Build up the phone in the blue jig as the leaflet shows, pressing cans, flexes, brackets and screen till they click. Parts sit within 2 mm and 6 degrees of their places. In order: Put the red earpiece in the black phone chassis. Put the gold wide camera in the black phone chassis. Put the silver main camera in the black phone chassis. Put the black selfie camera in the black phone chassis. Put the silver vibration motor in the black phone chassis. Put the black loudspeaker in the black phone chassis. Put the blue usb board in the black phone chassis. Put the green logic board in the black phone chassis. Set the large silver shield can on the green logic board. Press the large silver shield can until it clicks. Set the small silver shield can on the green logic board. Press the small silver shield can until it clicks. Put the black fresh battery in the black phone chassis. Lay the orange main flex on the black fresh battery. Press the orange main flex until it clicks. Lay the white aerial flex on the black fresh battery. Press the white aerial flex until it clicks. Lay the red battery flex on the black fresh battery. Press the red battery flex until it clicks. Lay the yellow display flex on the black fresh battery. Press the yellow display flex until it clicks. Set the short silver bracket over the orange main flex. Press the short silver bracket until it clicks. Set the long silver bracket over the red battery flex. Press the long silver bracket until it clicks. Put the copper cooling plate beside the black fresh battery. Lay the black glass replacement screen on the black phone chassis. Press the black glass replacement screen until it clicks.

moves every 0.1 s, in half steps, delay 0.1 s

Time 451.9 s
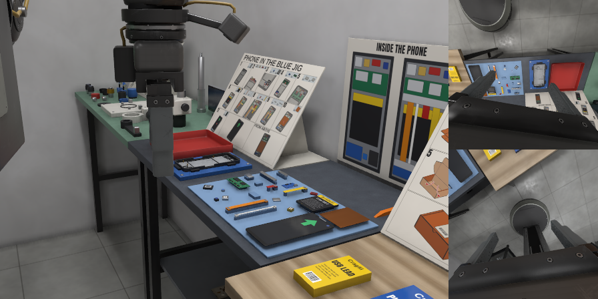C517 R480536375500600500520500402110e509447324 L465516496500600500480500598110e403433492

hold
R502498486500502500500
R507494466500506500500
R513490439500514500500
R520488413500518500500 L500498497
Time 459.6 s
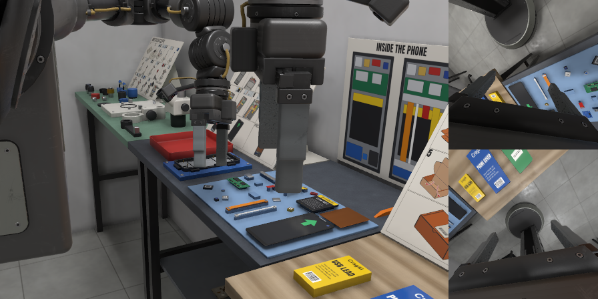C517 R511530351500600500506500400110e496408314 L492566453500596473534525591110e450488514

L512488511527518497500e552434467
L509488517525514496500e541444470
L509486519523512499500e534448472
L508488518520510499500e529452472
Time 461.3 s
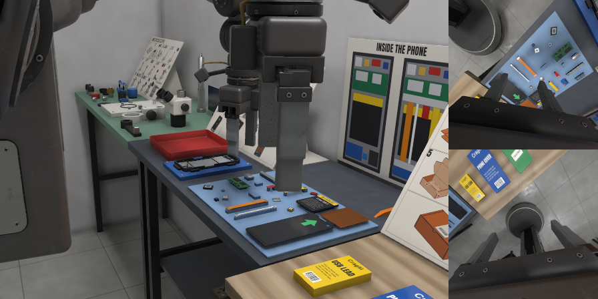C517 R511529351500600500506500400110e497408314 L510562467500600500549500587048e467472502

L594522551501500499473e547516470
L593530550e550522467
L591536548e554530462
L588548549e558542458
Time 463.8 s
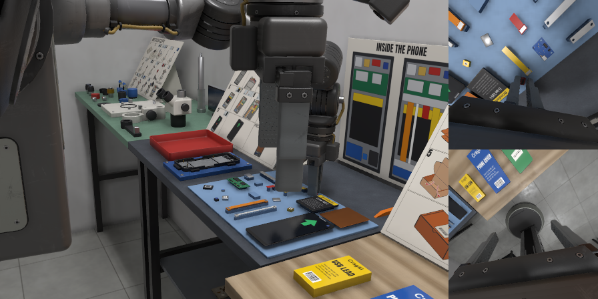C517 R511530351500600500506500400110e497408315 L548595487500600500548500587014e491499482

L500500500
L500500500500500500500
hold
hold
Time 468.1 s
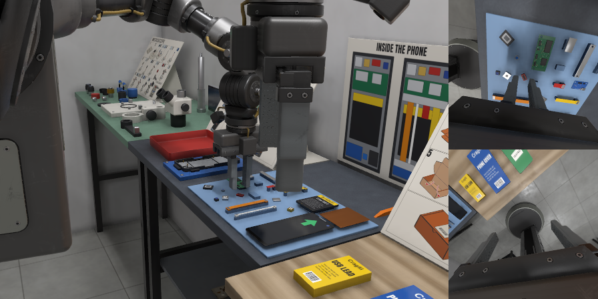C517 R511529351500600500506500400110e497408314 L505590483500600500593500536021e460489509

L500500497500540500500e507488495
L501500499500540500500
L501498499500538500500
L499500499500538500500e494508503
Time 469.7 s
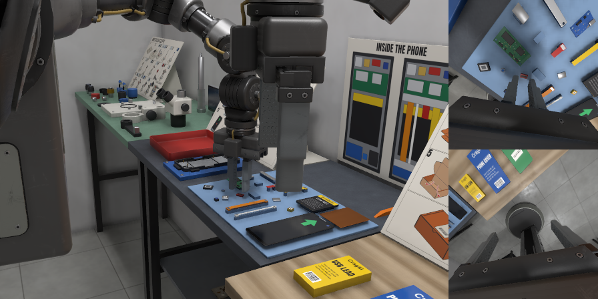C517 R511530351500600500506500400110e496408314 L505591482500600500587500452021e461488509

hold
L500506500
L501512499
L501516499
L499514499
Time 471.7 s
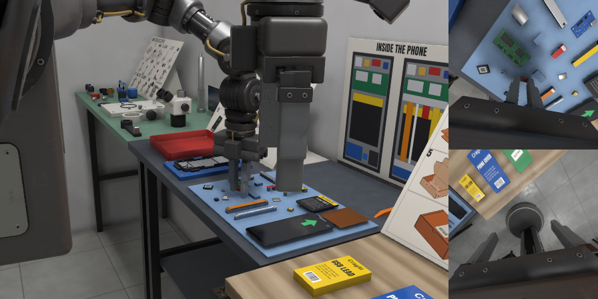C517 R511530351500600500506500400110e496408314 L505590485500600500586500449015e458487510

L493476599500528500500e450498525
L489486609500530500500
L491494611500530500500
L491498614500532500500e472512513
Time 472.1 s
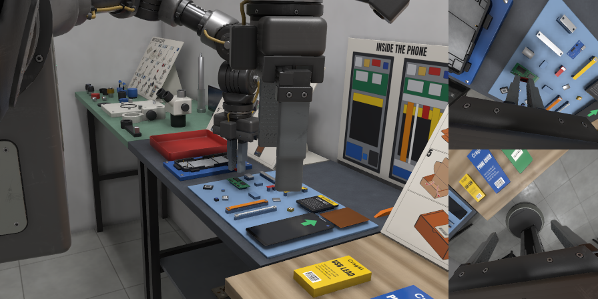C517 R511529351500600500506500400110e497408314 L503586505500600499575500434015e450487514

L492498612500532500500
L490502605503530500500e489518506
L492506601503528500500e501520501
L492510582500524500500
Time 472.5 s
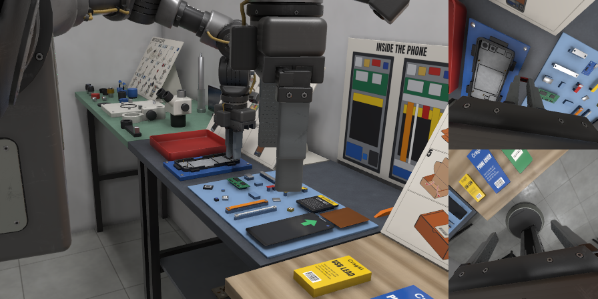C517 R511530351500600500506500400110e497408314 L501586527500600500559500419015e448490515

L494512565500518500500
L496516540501512499500
L498516520503506500500
L502510507
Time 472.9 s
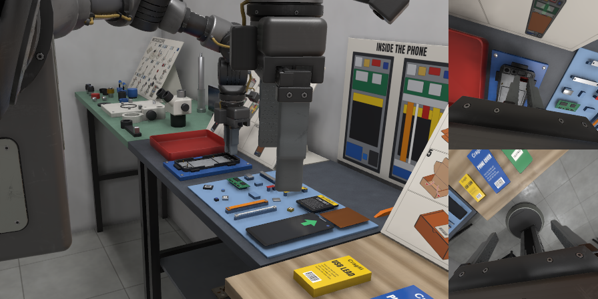C517 R511530351500600500506500400110e497408315 L500589539500600499549499413015e450493514

L501504501
hold
hold
hold
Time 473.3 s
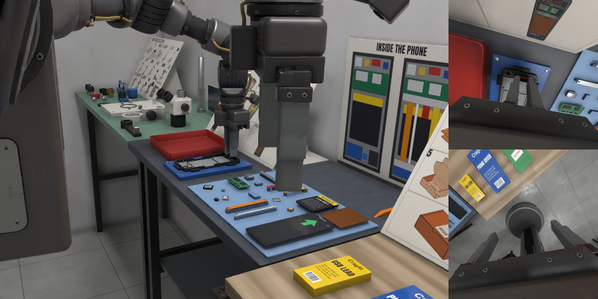C517 R511529351500600500506500400110e497408315 L500590539500600500549500413015e450493514

L500504500
L500508500
L499512499
L500512500
L500510500
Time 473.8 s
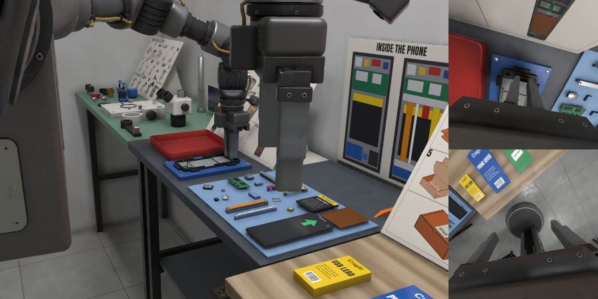C517 R511529351500600500506500400110e497408315 L500592539500600500549500413015e451495514

L501506499
hold
L500502500500500500504
hold
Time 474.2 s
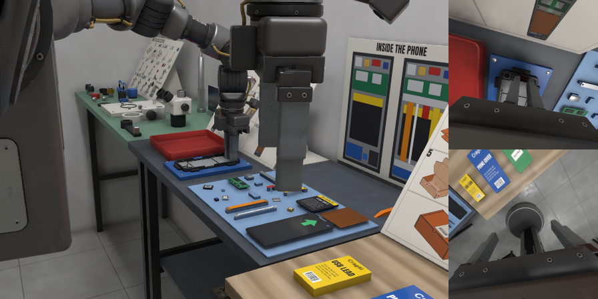C517 R511529351500600500506500400110e497408315 L500593539500600500549500413015e451495514

hold
hold
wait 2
L500488497500498500500
L501476493500496500496
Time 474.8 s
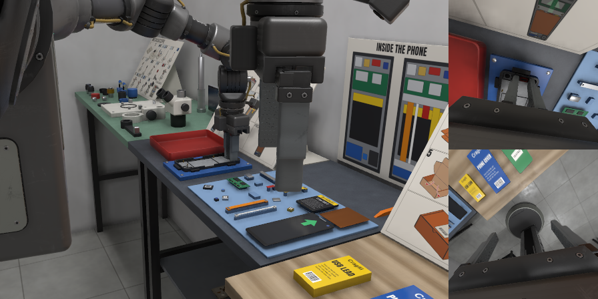C517 R511530351500600500506500400110e497408315 L500592539500600500549500413019e451495514

L509474478500486500500
L515482463500474500500
L521490454500464500500
L523492448500460500500
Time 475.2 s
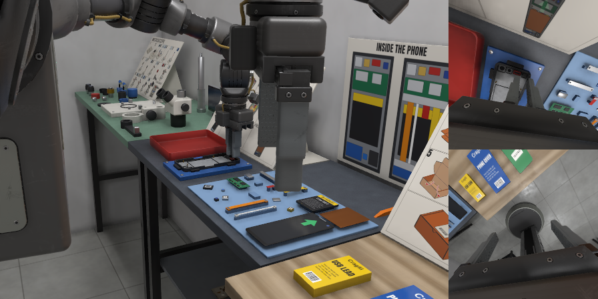C517 R511529351500600500506500400110e497408315 L503588533500600500563500422015e450493514

L523494445500460500500
L523494445500460500500
L522496447500460500500
L523496445500460500500
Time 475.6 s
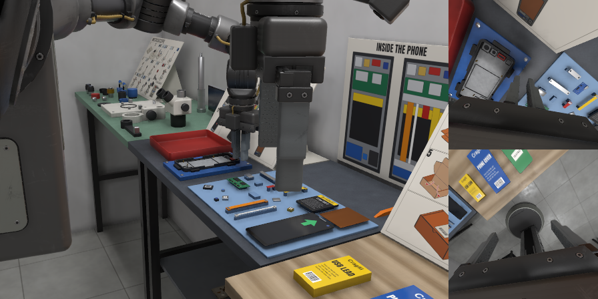C517 R511529351500600500506500400110e497408315 L508587522500600500582500443015e452494513

L522498447500460500500
L523498445499460499500
Re499500499 L523498445499460501500e524500489
L522498447499460501500e526500489
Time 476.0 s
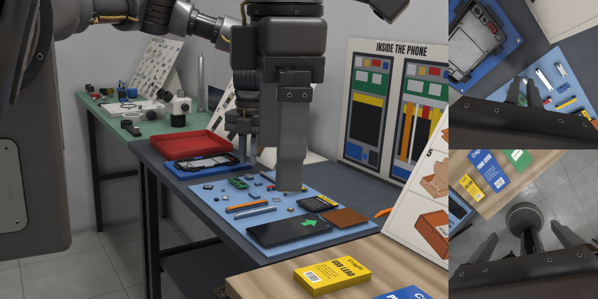C517 R511529351500600500506500400110e497408314 L512587511500600500595500468015e456495512

L523498445500460500500e528492485
L522500447500460500500e526492489
L523498445500460500500e529496486
L522502447500460500500e528506485
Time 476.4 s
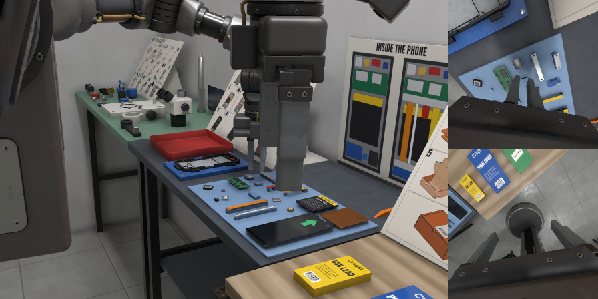C517 R511530351500600500506500400110e497408314 L517587500500600500600500496015e461494509

L523500445500460500500e529502486
L523502445500460500500e533494482
L523500445500460500500e533494482
L522502447500460500500e532502480
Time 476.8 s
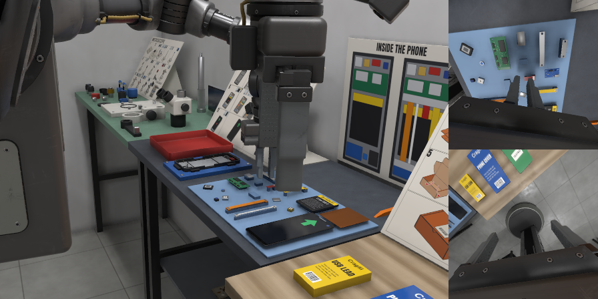C517 R511529351500600500506500400110e497408315 L521587489500600500597500524015e468494505

L522504447500460500500e532508480
L523502445499460499500e534500474
Re503498500 L523502445499460499500e534494472
L522506447500460500500e534498474
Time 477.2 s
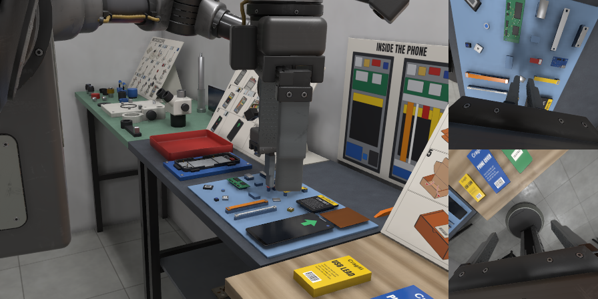C517 R511529351500600500506500400110e498407316 L526587478501600500587500550015e474494500

L520510448500462500500
L521502451500464500500
L517506458500470500500
L514510467500476500500
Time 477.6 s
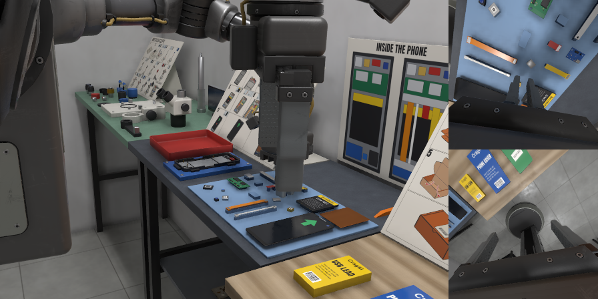C517 R511529351500600500506500400110e497408314 L530589468500600500571500570015e481496494

L509514481500484500500
L505514488
L503508494500496500500
L500502497
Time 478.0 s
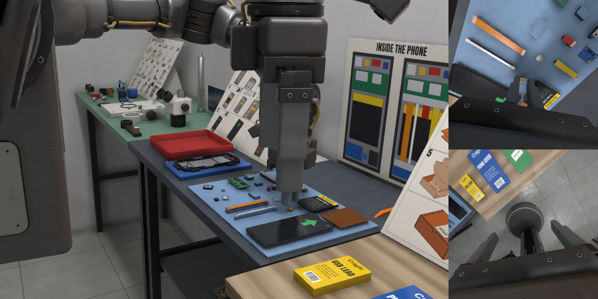C517 R511529351500600500506500400110e497408314 L531591465500600500566500575015e483498492

hold
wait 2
L500508500
L500516500
L499518501500502500500
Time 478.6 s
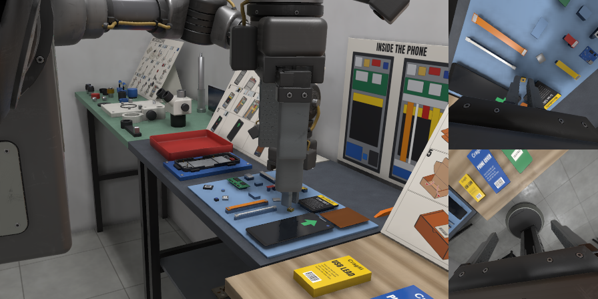C517 R511529351500600500506500400110e497408314 L531592465500600500565500576015e483500492

L499512501
hold
hold
L501500499500500500494
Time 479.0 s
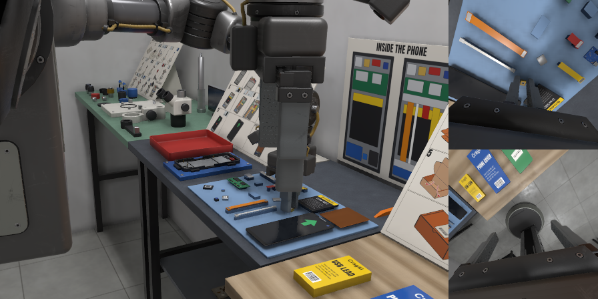C517 R511529351500600500506500400110e497408314 L531594466500600500566500575015e483500492

hold
L500500500
hold
hold
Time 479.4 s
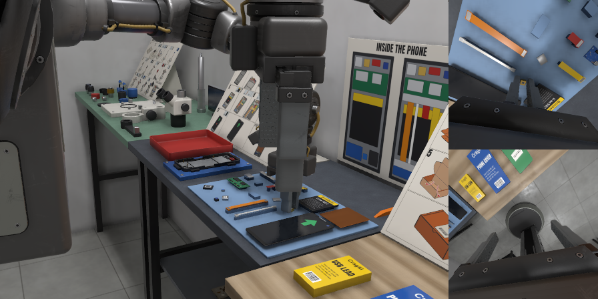C517 R511530351500600500506500400110e497408314 L531595466500600500566500575015e483501492

hold
hold
hold
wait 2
L499490499
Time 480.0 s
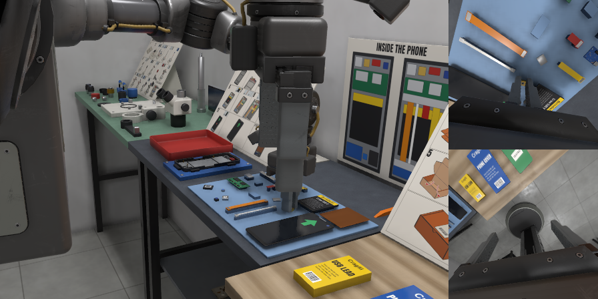C517 R511529351500600500506500400110e497408314 L531594466500600500566500575011e483501492

L499480501500498500500
L492470517499492499500
Re501500501 L483468539499482499500e474466525
L473472562497472500500e460462534
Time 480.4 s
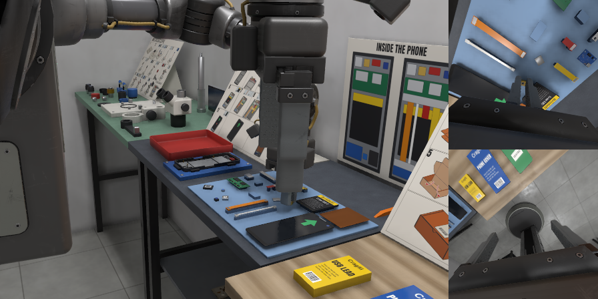C517 R511530351500600500506500400110e497408314 L530589469501600500561500579011e480497495

L468482576497466500500e452476540
L464490584497464500500e444490546
L463492585500462500500
L463494585500462500500
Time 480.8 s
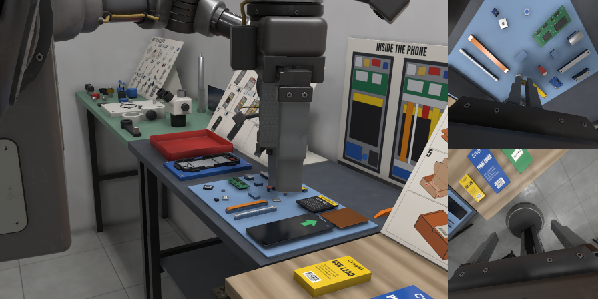C517 R511530351500600500506500400110e497408314 L523587485501600498540501592011e469493504

L464494584500462500500
L464496584497462500500
L464498584497462500500
L463500585499462501500
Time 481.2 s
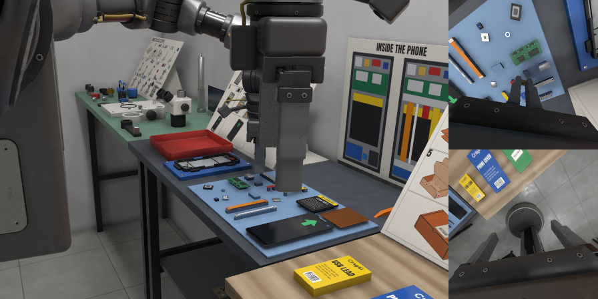C517 R511529351500600500506500400110e497408314 L515586502501600497514502599011e458494510

L464500584499464501500
L464500584500462500500
L465500582499462499500e464498516
L465502582497462500500
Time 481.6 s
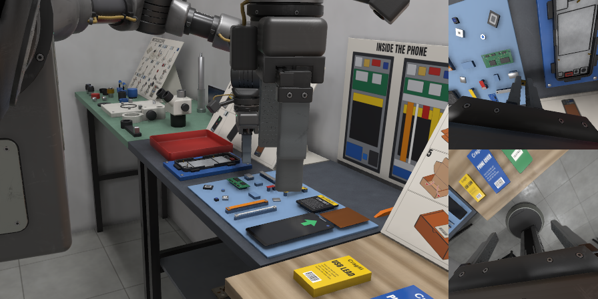C517 R511530351500600500506500400110e497408314 L508586519502600496488504599011e451495514

L464502584499462501500
L465506579499464501500
L468508574500468500500
L473510562500472500500
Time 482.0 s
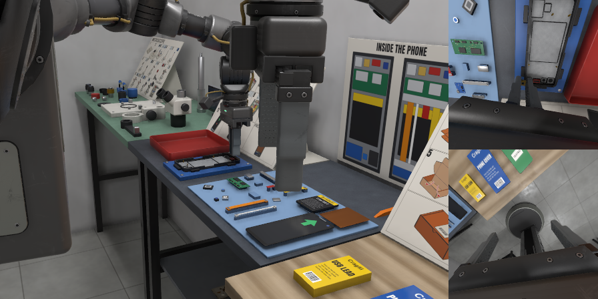C517 R511529351500600500506500400110e497408314 L501587536502600495463505593011e447496515

L479510549500478500500
L487512532500486500500
L494512516500494500500
L497510506501498501500
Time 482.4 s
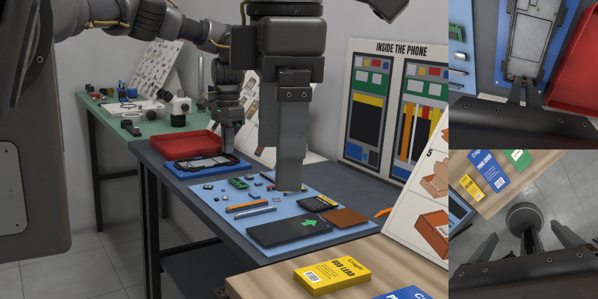C517 R511529351500600500506500400110e497408314 L498589543503600495453506588011e448499515

hold
hold
hold
L500502500
L500506500
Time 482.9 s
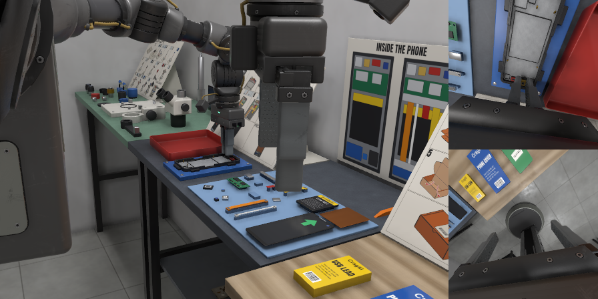C517 R511529351500600500506500400110e497408314 L498590543502600496453505588011e448499515

L500510500
L501510499
L500508500
L500504500
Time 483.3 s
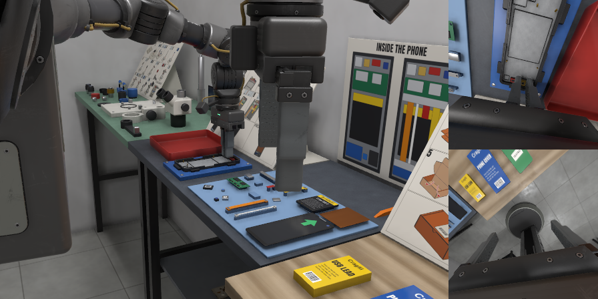C517 R511529351500600500506500400110e497408314 L498592543502600496453505588011e448500515

hold
L500500500500500500503
hold
hold
hold
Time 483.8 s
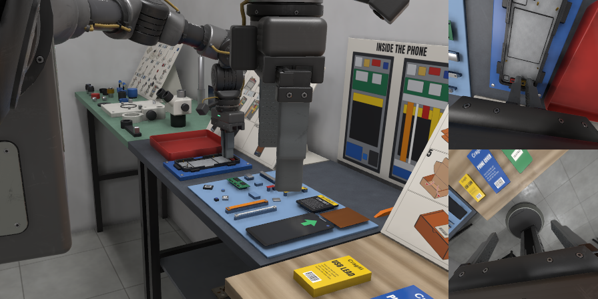C517 R511529351500600500506500400110e497408314 L498592543502600496453505588014e449501515

hold
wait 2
L500488494
L501476484500502500505
L501474455500510500500
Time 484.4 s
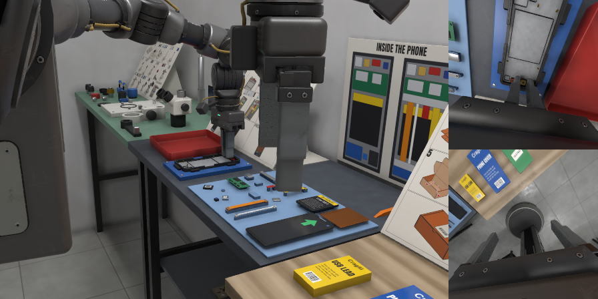C517 R511530351500600500506500400110e497408314 L498590542502600496453505588014e447499515

L501478422501518499500e465476511
Re501498501 L498486398503522500500
Re497502494 L501490387503524500500e478486507
L499498385501526501500
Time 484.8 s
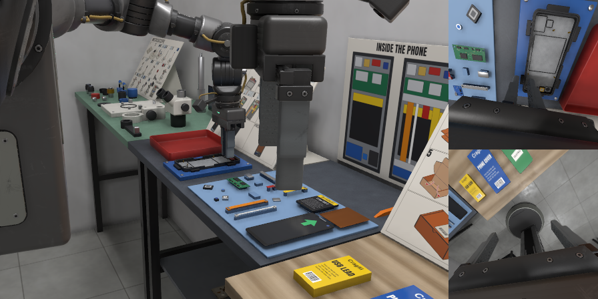C517 R511530351500600499506499400110e497408314 L498588524502600497466503594019e441496518

L503492381501526501500
L500500381501526501500
L502504382501526501500
L501506387501524501500e541502488
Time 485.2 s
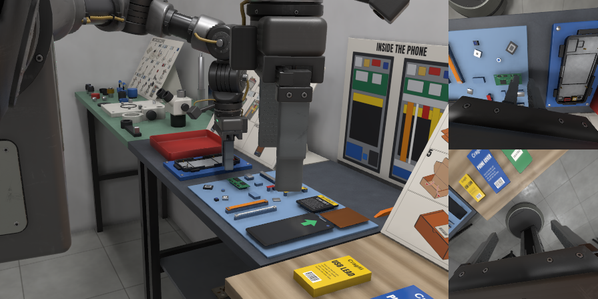C517 R511529351500600500506500400110e497408314 L498587500501600499484501599019e444496517

L500508394500522503500e547504484
L500512411499520501500e545506484
L500514426500516500500e542508484
L501516455500510500500
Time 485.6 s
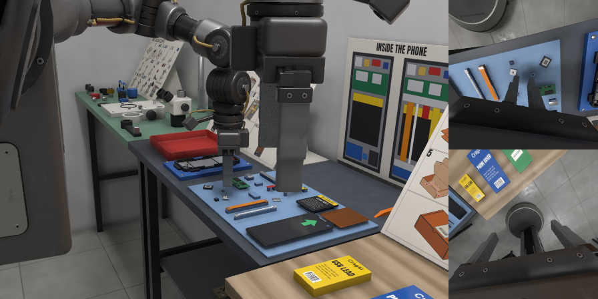C517 R511529351500600500506500400110e497408314 L498589481500600500498500600019e453497513

L499518477
L500512492
L500504497
L500498500500502500500
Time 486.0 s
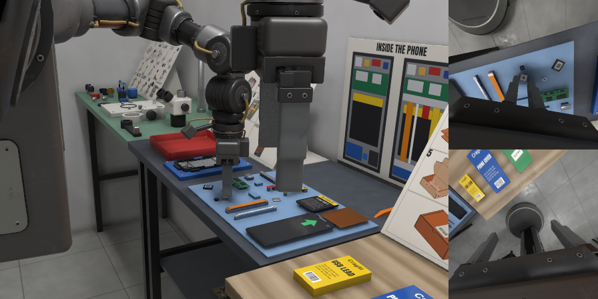C517 R511530351500600500506500400110e497408314 L498591478500600500499500600019e455498512

L500498500
L500500500500500500500
L500504500
L500512500500498500500
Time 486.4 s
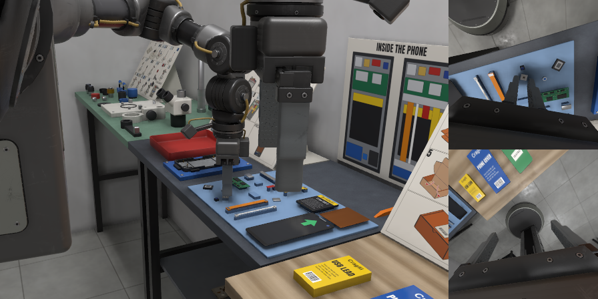C517 R511529351500600500506500400110e497408314 L498592478500600500500500600019e455499512

L500516500500498500500
L500512500500498500500
L501506501500498500500
L500504500
